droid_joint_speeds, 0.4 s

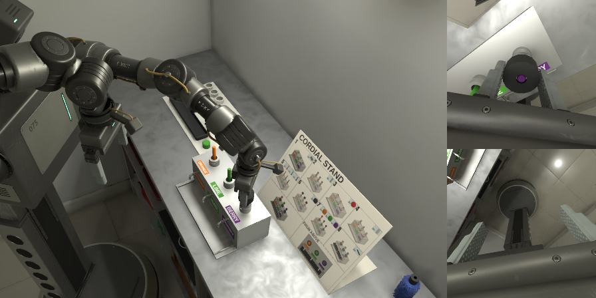R joints 162 17 -125 116 -49 57 -171, 381 -140 510, 0 0 -100, 0 -100 0, 110. L joints 98 -10 -127 38 -71 35 135, 661 68 191, 0 0 -100, -12 -99 0, 48. Torso joints 847. Base. Camera 752 -681 1171, -15 68 -72, 98 21 0

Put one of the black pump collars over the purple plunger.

[0.00, 0.00, 0.00, 0.00, 0.00, 0.00, 0.00, 0.00, -0.11, -0.01, -0.01, -0.05, 0.06, -0.07, 0.00, 0.68, 0.000, 0.000, 0.000, 0.000]
